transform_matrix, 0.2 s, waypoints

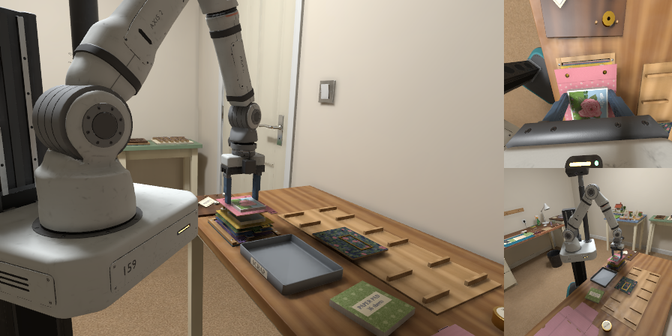R 184 400 90, 0 0 -100, 68 73 0, 73. Base. Camera 477 -403 363, -31 93 -22, 94 32 4
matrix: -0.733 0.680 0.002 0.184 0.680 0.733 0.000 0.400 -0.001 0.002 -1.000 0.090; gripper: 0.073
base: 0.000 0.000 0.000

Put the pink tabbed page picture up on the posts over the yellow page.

matrix: -0.742 0.671 0.000 0.184 0.671 0.742 0.005 0.401 0.004 0.004 -1.000 0.080; gripper: 0.065
base: 0.000 0.000 0.001
